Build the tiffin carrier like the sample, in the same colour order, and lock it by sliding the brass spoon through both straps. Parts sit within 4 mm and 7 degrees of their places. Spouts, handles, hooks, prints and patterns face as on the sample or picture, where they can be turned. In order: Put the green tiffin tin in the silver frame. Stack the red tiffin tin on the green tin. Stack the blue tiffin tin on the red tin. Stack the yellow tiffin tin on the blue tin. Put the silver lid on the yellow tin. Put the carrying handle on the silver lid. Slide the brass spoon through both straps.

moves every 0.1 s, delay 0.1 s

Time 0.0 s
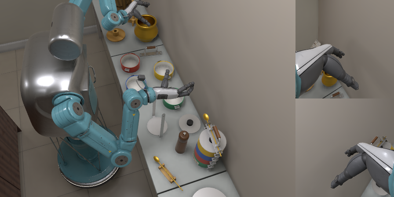C557 R534718418553507584584507446096t515488623i521606624m504606625e471777360 L502714516582554517504525403096t515512623i521394624m504394625e441675546

hold
Lt500502499i500498499
Lt500508497i500491496m500495498
Lt499515492i500485491m500486492
Lt501519487i500479485m500484489
Lt501516487i500484488m500485488
Lt502509491i500490491
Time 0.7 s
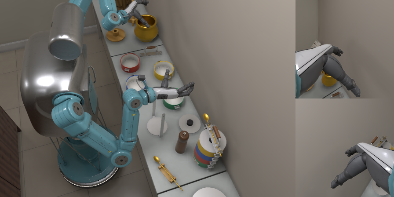C557 R534718418553507584584507446096t515488623i521606624m504606625e471777359 L502714516582554517504525403096t515527615i521381616m504382618e441675546

Lt499504496m500492494
Lt498502498
Lt499501499i500499499
L500501500
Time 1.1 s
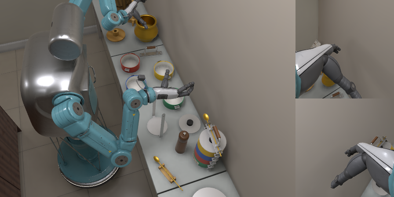C557 R534718418553507584584507446096t515488623i521606624m504606625e471777359 L502714516582554517504525403096t515536607i521371608m504370609e441675546

L500504498498500501500
L501509496494501502500
L501515493490501504500
L501520490486501505500
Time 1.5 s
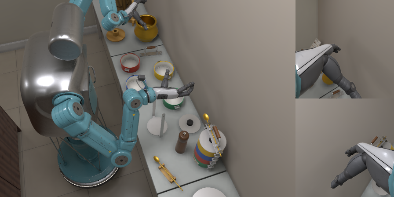C557 R534718418553507584584507446096t515488623i521606624m504606625e471777360 L502716515582556515503521402096t515536606i521371607m504370609e441675546

L500525486481501507500
L498530482477500509500
L495533478473499510500
L492534472469498511500
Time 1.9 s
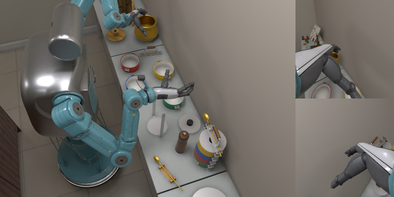C557 R534718418553507584584507446096t515488623i521606624m504606625e471777359 L501727508575566498502494400096t515536606i521371607m504370609e444680548

L488533466465496513500
L484530461461493516500
L480524456458490518500
L477515452455487520500
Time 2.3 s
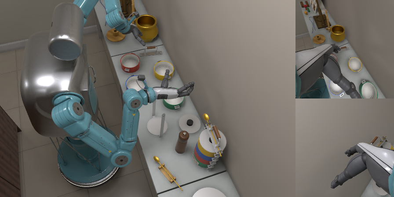C557 R534718418553507584584507446096t515488623i521606624m504606625e471777360 L496741493563570467514447416096t515536606i521371607m504370609e446689552

L476503449452483523500
L478490449450480527500e496529514
L482475452449477530500e496532512
L487461458449474534500e494533512
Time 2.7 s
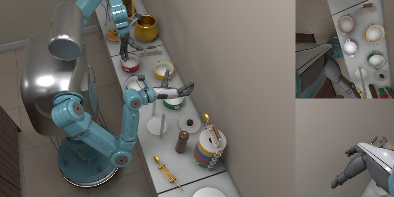C557 R534718418553507584584507446096t515488623i521606624m504606625e471777360 L485743470554555436553419475096t515536606i521371607m504370609e446700557

L496449468448472538500e490532512
L507438481447471542500e486530512
L519432497447472545500e484528511
L530431514447472547500e482527510
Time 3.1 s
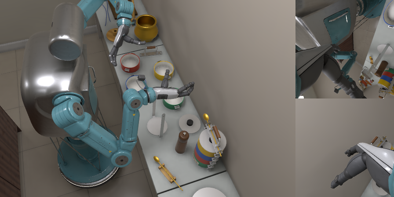C557 R534718418553507584584507447096t515488623i521606624m504606625e471777360 L483721455559534426581472552096t515536606i521371607m504370609e443712562

L541435530447473548500e483527508
L547446537450476545500
L549464533456479537500
L546482521465481530500
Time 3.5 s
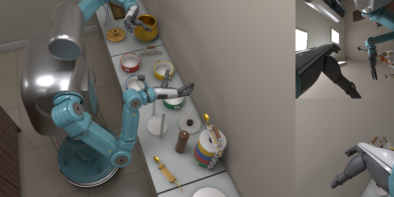C557 R534718418553507584584507446096t515488623i521606624m504606625e471777359 L499693466567524430540568562096t515536606i521371607m504370609e436722566

L543499508475482525500
L538513500482482523500e521512489
L534525496488483524500e523514487
L529536494493485525500e522513486
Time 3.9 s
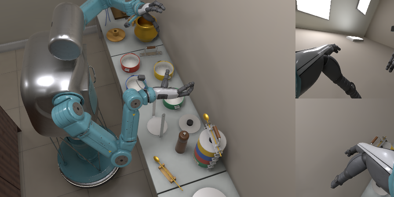C557 R534718418553507584584507446096t515488623i521606624m504606625e471777360 L518691471575527440491594532096t515536606i521371607m504370609e441727563

L522543492497486526500e520510487
L514548491500487526500e519509486
L507551491503489526500e518509486
L500552491506491526500e517508486
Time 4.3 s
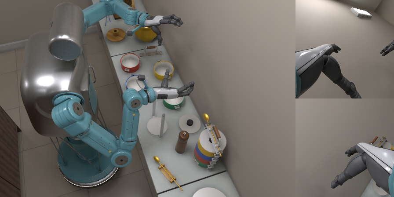C557 R534718418553507584584507446096t515488623i521606624m504606625e471777360 L528710469571553453450584520096t515536606i521371607m504370609e450732557

L493551492508493526500e515507486
L488548493509495524500e514507485
L483545494511496522500e513507487
L481541496511497520500e512506487
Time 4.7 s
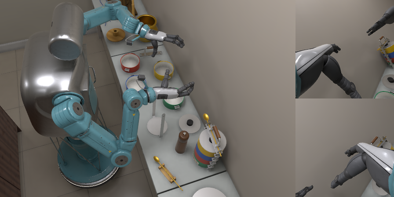C557 R534718418553507584584507446096t515488623i521606624m504606625e471777360 L525733466550580467421558521096t515536606i521371607m504370609e456736551

L480535497511498518500e510504489
L479530499511500517500e509504489
L479525500510501515500e508504490
L481521500509500512500e507503492
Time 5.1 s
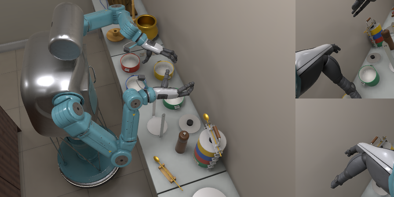C557 R534718418553507584584507446096t515488623i521606624m504606625e471777360 L515750465526595483408530526096t515536606i521371607m504370609e461739546

L484517501508500510500e506502492
L487512501506501508500e504502494
L490509501505501506500e503502496
L494505501503501504500
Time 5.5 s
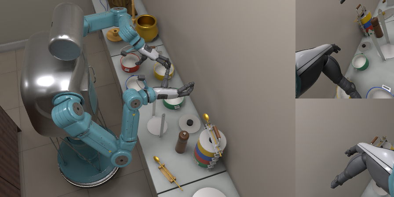C557 R534718418553507584584507446096t515488623i521606624m504606625e471777360 L507758466511599495405512529096t515536606i521371607m504370609e463740543

L497502500
hold
hold
hold
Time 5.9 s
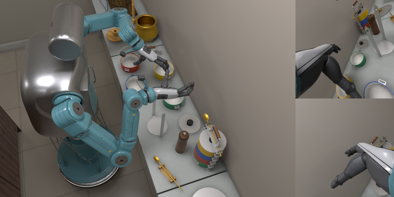C557 R534718418553507584584507446096t515488623i521606624m504606625e471777360 L505759467507600497405508530096t515536606i521371607m504370609e463740542

R500500497497499499500 L507506496t500495505i500505505m500506505
R500499492494498498500 L516513492
R501499486490497497500 L526521486501500500500i500506505m500506505
R501499482487497496500 L534527483t500497503i500506504m500505504
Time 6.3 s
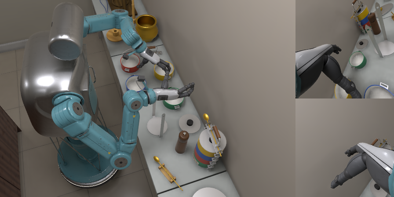C557 R534718416552511585585502448096t515488623i521606624m504606625e471777357 L510763464507600497405508530096t515532611i521375612m504375613e464742540

R502500479485496495500 L539531481t500497502m500504503
R502499479483495494500 L540533480t500497502
R501499478483495494500 L540533480t500497502
R501499478483495494500 L538531483t500500499i500502501m500501501
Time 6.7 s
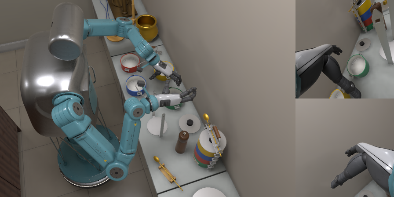C557 R534719407548527583588484455096t515488623i521606624m504606625e469771343 L526776456507600498405507530096t515529613i521380615m504379616e469747530

R501500479483495494500e489479465 L528526488t500496502i500505503m500503501
R501499479483495495500 L517519492t500499500i500501500m500501500
R501499479483495495500 L508511496i500498499m500499499
R501499479484496494500
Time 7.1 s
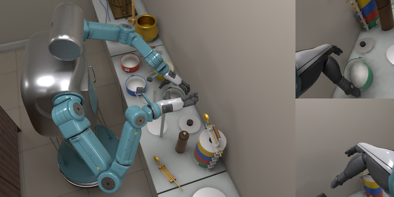C557 R535719398545545578589467468096t515488623i521606624m504606625e465762328 L537786451507600498405507530096t515526615i521382616m504381617e472751521

R501499479484496494500
R500499479483495495500
R500500480484495495500
R501499482485496495500
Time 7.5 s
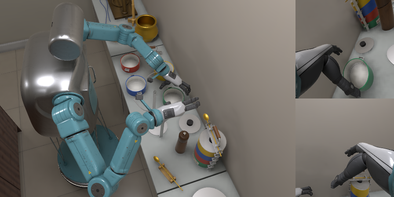C557 R535719388544559568587454484096t515488623i521606624m504606625e459753318 L537787451507600498405508530096t515526615i521380615m504379616e471751520

R501500487489497496500
R500500491493498497500
R500500495496499499500
hold
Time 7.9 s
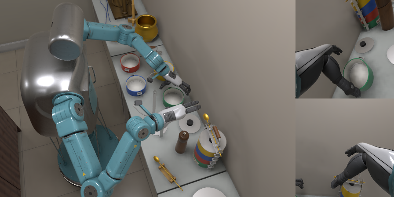C557 R535719383544566560585447495096t515488623i521606624m504606625e454747313 L537787451507600498405508530096t515525615i521380615m504379616e471751520

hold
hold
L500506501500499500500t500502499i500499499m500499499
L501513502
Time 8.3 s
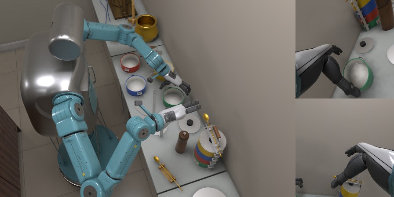C557 R535719382544567560585448496096t515488623i521606624m504606625e454746312 L537787451508600498405508530096t515525615i521380615m504379616e471751521

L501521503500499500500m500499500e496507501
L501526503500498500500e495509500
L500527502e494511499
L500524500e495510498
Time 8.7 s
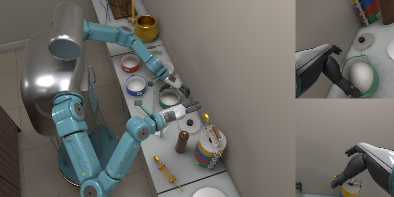C557 R535719382544567560585448496096t515488623i521606624m504606625e454746312 L537797452507600498404507528096t515526614i521379614m504378616e470754520

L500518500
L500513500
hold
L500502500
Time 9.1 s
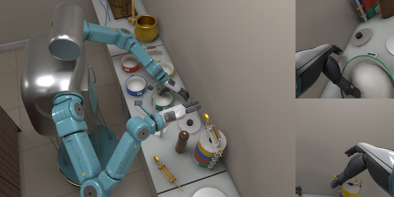C557 R535719382544567560585448496096t515488623i521606624m504606625e454746312 L537804452507600498404507528096t515526614i521379614m504378616e468758520

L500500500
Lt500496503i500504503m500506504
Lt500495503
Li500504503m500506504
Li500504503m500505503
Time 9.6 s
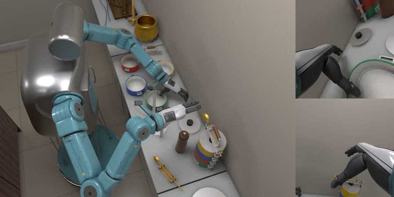C557 R535719382544567560585448496096t515488623i521606624m504606625e454746312 L537804452507600498404508528096t515524616i521382616m504382619e468758520

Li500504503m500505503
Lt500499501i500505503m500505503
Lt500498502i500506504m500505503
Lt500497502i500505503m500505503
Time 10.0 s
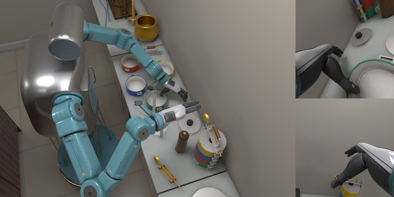C557 R535719382544567560585448496096t515488623i521606624m504606625e454746312 L537804452507600498404508528096t515521618i521387620m504389623e468758520

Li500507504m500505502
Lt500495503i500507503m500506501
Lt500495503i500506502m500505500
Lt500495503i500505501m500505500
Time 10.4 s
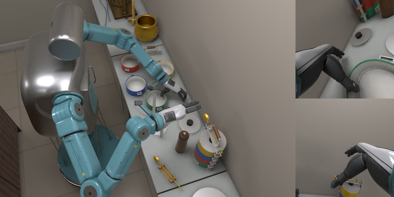C557 R535719382544567560585448496096t515488623i521606624m504606625e454746312 L537804452507600498404508528096t515517620i521394624m504395625e468758520

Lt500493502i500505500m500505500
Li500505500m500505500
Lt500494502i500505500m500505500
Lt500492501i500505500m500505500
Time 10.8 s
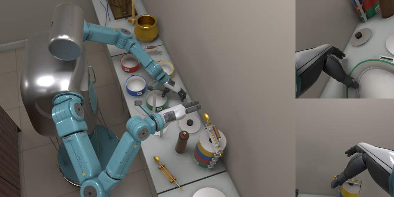C557 R535719382544567560585448496096t515488623i521606624m504606625e454746312 L537804452507600498404508528093t515510623i521402625m504402625e468758520

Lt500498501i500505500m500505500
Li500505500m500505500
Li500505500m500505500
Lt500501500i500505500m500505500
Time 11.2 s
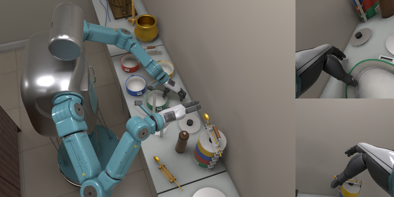C557 R535719382544567560585448496096t515488623i521606624m504606625e454746312 L537804452507600498404508528084t515507624i521409625m504408625e468758520

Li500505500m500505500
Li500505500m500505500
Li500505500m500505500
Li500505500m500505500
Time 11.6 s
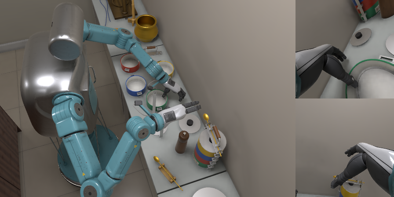C557 R535719382544567560585448496096t515488623i521606624m504606625e454746312 L537804452507600498404508528079t515508624i521415625m504414625e468758520

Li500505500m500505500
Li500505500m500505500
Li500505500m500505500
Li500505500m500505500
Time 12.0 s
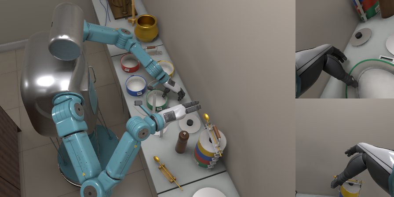C557 R535719382544567560585448496096t515488623i521606624m504606625e454746312 L537804452507600498404508528072t515508624i521421625m504421625e468758520

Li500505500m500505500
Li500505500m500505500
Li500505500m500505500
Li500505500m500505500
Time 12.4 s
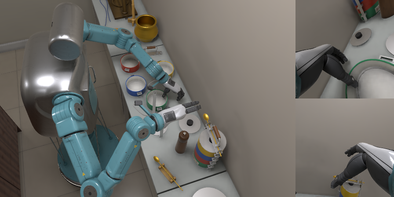C557 R535719382544567560585448496096t515488623i521606624m504606625e454746312 L537804452507600498404508528066t515508624i521428625m504427625e468758520

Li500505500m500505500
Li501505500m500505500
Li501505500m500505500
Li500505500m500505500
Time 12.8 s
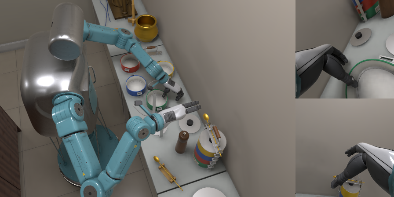C557 R535719382544567560585448496096t515488623i521606624m504606625e454746312 L537804452507600498404508528060t515508624i521434625m504433625e468758520

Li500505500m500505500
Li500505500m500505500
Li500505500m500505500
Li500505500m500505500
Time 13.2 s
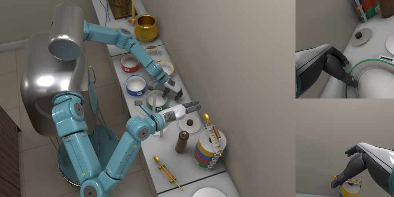C557 R535719382544567560585448496096t515488623i521606624m504606625e454746312 L537804452507600498404508528053t515508624i521440626m505439626e468758520

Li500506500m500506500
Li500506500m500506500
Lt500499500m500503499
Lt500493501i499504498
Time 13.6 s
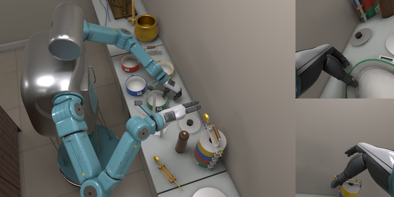C557 R535719382544567560585448496096t515488623i521606624m504606625e454746312 L537804452507600498404508528046t515508624i521447626m505446626e468758520

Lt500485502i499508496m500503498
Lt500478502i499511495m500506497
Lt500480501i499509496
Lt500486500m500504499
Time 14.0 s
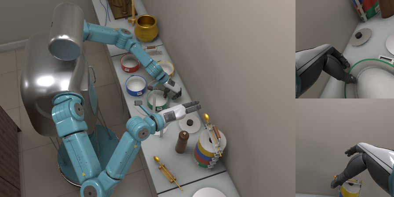C557 R535719382544567560585448496096t515488623i521606624m504606625e454746312 L537804452507600498404508528026t516495626i520456622m505451623e468758520

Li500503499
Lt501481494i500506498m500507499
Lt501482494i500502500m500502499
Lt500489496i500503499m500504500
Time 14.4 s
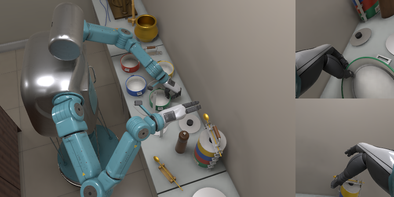C557 R535719382544567560585448496096t515488623i521606624m504606625e454746312 L537804452507600498404508528005t516479626i520461620m504456622e468758520

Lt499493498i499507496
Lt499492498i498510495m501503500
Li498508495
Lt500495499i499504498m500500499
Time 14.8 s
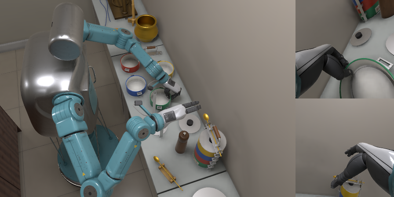C557 R535719382544567560585448496096t515488623i521606624m504606625e454746312 L537804452507600498404508528000t517476624i520461621m505460622e468758520

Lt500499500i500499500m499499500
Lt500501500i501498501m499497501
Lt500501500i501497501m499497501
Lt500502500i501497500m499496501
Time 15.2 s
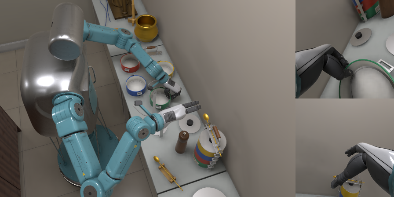C557 R535719382544567560585448496096t515488623i521606624m504606625e454746312 L537804452507600498404508528002t517477624i520460621m504459622e468758520

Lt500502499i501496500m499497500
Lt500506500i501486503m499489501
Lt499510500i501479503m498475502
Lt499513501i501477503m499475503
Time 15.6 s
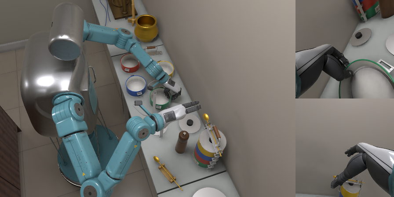C557 R535719382544567560585448496096t515488623i521606624m504606625e454746312 L537804452507600498404508528011t516480623i522454622m503453623e468758520

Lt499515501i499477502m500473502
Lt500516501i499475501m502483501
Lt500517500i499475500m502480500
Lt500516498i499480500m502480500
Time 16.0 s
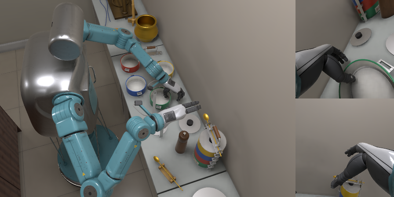C557 R535719382544567560585448496096t515488623i521606624m504606625e454746312 L537804452507600498404508528060t515498625i522423626m502421626e468758520

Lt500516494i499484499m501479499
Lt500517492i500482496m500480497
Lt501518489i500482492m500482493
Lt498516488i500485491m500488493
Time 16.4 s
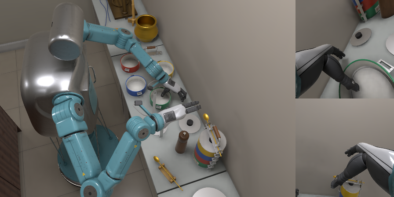C557 R535719382544567560585448496096t515488623i521606624m504606625e454746312 L537804452507600498404508528096t515518620i521397625m504395625e468758520

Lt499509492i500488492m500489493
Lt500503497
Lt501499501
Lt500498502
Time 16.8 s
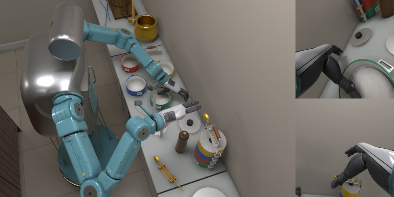C557 R535719382544567560585448496096t515488623i521606624m504606625e454746312 L537804452507600498404508528096t515534609i521380615m504380616e468758520

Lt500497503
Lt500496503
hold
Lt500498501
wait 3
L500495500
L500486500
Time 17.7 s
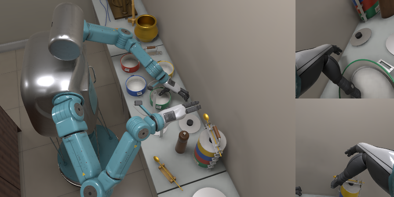C557 R535719382544567560585448496096t515488623i521606624m504606625e454746312 L537804452507600498404508528096t515528614i521379614m504379616e468758520

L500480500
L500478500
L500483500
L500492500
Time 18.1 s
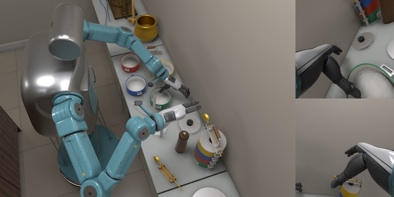C557 R535719382544567560585448496096t515488623i521606624m504606625e454746312 L537795452508600498404508528096t515528614i521379614m504379616e469755520

hold
hold
L497499500500502500500
L492497499500505500500
L486494499499509500500
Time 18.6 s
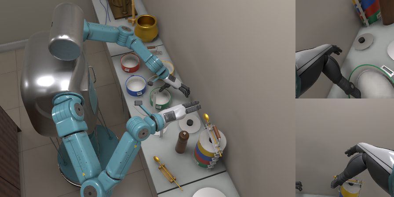C557 R535719382544567560585448496096t515488623i521606624m504606625e454746312 L537794452507600498405508529096t515528614i521379614m504379616e470754521

L481494500499513500500
L477496500500515500500
L474499501500516500500e491496520
L474502501500515501500
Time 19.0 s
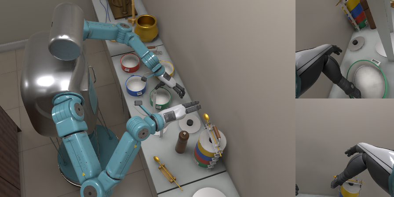C557 R535719383544567560585448496096t515488623i521606624m504606625e454746312 L529792452507600496411508545096t515528614i521379614m504379616e467754527

L478504502500514501500
L485506501500511500500
L492506501500507500500
L497504500
